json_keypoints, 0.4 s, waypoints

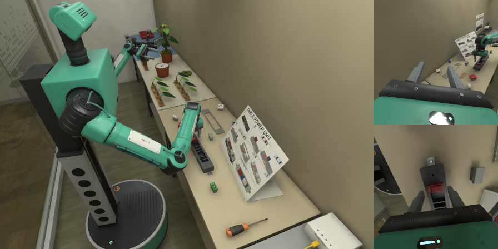R 526 58 69, 0 1 -100, 99 15 0, 60. L 357 603 400, 85 -52 -9, -51 -75 -42, 60. Base. Camera 362 -911 942, 10 78 -62, 99 -16 -4
{"right": {"points": [526.1, 56.7, 188.7, 486.2, 52.6, 68.7, 565.4, 64.3, 68.7]}, "left": {"points": [255.5, 665.4, 411.1, 337.2, 572.8, 383.5, 377.7, 633.1, 417.2]}, "base": [0.0, 0.0, 0.000]}

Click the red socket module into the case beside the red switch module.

{"right": {"points": [525.4, -51.2, 201.5, 491.8, -18.1, 84.1, 570.0, -35.8, 84.1]}, "left": {"points": [277.5, 586.3, 360.7, 358.6, 497.3, 321.7, 400.7, 560.0, 348.6]}}
